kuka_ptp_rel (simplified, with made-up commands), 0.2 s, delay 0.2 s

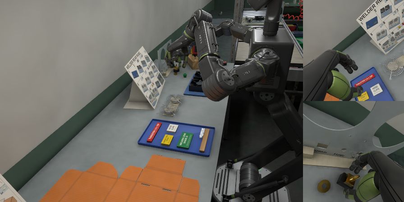R joints 97 55 -122 72 66 -43 63, 610 -465 43, 2 0 -100, 88 -47 2, 42, tips 15 18 124, 24 75 125, 6 75 125, -10 40 66, -21 39 60. L joints 93 63 -48 123 84 -106 53, 400 267 331, -1 -1 -100, -100 0 1, 38, tips 14 -20 125, 24 -73 126, 6 -73 125, -10 -40 66, -21 -39 59. Torso joints 422. Base. Camera 136 1244 690, 34 -82 -47, -93 -35 -7

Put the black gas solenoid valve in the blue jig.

R: PTP_REL {A1 0.09, A2 0.08, A3 -0.05, A4 0.22, A5 -0.40, A6 -0.04, A7 0.30}
R: GRIP(42.3)
